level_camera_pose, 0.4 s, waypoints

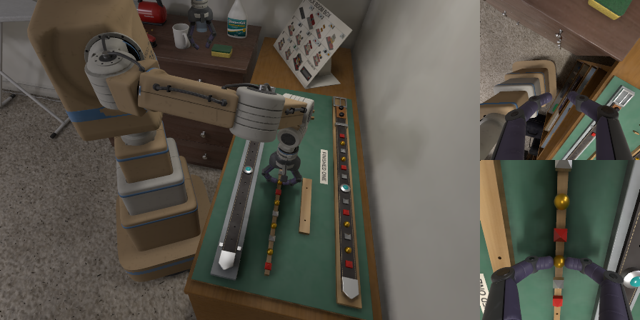R 163 737 533, 0 100 0, -98 0 20, 14, tips 0 -17 129, 0 14 130. L -126 544 1061, 0 100 0, 95 0 31, 25, tips 0 21 146, 0 -20 147. Base. Camera 757, 3 76 65, 100 -4 0
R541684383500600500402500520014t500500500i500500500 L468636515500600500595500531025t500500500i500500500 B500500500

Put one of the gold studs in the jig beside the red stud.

R541682384500600500402500520000t500502499i500496498
